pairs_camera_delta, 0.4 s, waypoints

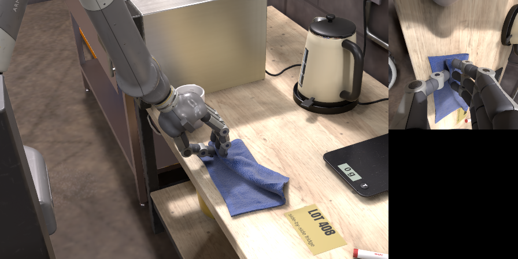R 48 35 1303, 59 54 60, 75 -65 -15, 4, tips 0 -21 176, 30 5 178, 0 6 179, -30 5 178. Camera 1729, -5 -82 -58

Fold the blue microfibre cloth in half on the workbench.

position x=-2 y=+4 z=+1 rotation rx=+0.0 ry=-0.2 rz=+0.2 grip=-1 thumb thumb_x=+0 thumb_y=+0 thumb_z=+0 index index_x=+0 index_y=+1 index_z=+0 middle middle_x=+0 middle_y=+0 middle_z=-1 ring ring_x=+0 ring_y=+1 ring_z=+0
